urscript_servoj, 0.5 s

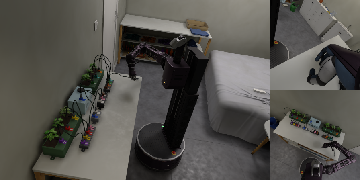R joints 91 69 -93 125 117 -61 -45, 348 -145 122, -6 0 -100, -7 100 1, 13, tips 14 21 90, 14 58 91, 6 37 62, -9 34 56, -18 33 49. Torso joints 578. Base. Camera 740 1345 1075, -22 -79 -57, -97 19 12
servoj([1.5806, 1.2021, -1.6187, 2.1833, 2.0334, -1.0732, -0.7770])
rq_move(213)
set_thumb([0.014, 0.021, 0.090])
set_index([0.014, 0.058, 0.091])
set_middle([0.006, 0.037, 0.062])
set_ring([-0.009, 0.034, 0.056])
set_little([-0.018, 0.033, 0.049])
set_torso([0.578])
set_base([0.000, 0.000, 0.0000])

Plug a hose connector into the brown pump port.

servoj([1.5826, 1.1949, -1.6193, 2.1844, 2.0294, -1.0714, -0.7680])
rq_move(212)
set_base([-0.027, -0.122, 0.0201])
